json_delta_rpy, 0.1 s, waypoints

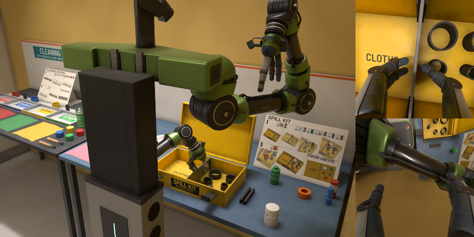R 234 -344 1460, 0 0 -100, 100 0 0, 126, tips 0 -75 146, 12 74 147, -12 74 147. L 461 36 891, 26 7 -96, 2 -100 -7, 26, tips 0 23 146, 12 -21 147, -12 -21 147. Base. Camera -759 -637 1736, 78 51 -38, 54 -84 -1

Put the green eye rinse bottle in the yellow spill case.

{"right": {"position": {"x": -0.1, "y": 0.1, "z": -0.1}, "rotation": {"roll": -0.1, "pitch": 0.0, "yaw": 0.0}}, "left": {"position": {"x": -1.2, "y": 27.8, "z": 76.3}, "thumb": {"thumb_x": 0.0, "thumb_y": -0.1, "thumb_z": 0.0}, "index": {"index_x": 0.0, "index_y": -0.1, "index_z": -0.1}, "middle": {"middle_x": 0.0, "middle_y": -0.1, "middle_z": -0.1}}, "base": {"forward": -0.1, "left": -0.1, "turn_left": 0.0}}
